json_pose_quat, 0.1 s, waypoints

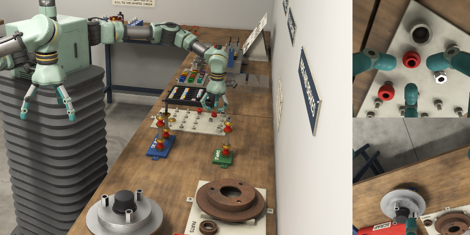R 383 -368 284, 0 0 -100, 55 84 0, 142, tips 0 -82 147, 71 41 147, -71 41 147. L 559 464 33, 0 0 -100, 97 -24 0, 41, tips 0 28 132, 25 -14 132, -25 -14 132. Base. Camera 1246 -1190 776, -43 81 -40, 87 49 3
{"right": {"position": [0.383, -0.368, 0.284], "rotation": [0.002, 0.284, 0.959, 0.000], "gripper": 0.142, "thumb": [0.000, -0.082, 0.147], "index": [0.071, 0.041, 0.147], "middle": [-0.071, 0.041, 0.147]}, "left": {"position": [0.559, 0.464, 0.033], "rotation": [0.003, 0.788, 0.616, 0.000], "gripper": 0.041, "thumb": [0.000, 0.028, 0.132], "index": [0.025, -0.014, 0.132], "middle": [-0.025, -0.014, 0.132]}, "base": [0.000, 0.000, 0.000]}

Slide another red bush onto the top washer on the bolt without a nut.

{"right": {"rotation": [0.003, 0.285, 0.959, 0.000]}, "left": {"position": [0.559, 0.464, 0.032], "rotation": [0.003, 0.787, 0.617, 0.002], "gripper": 0.040}, "base": [0.000, 0.001, 0.000]}
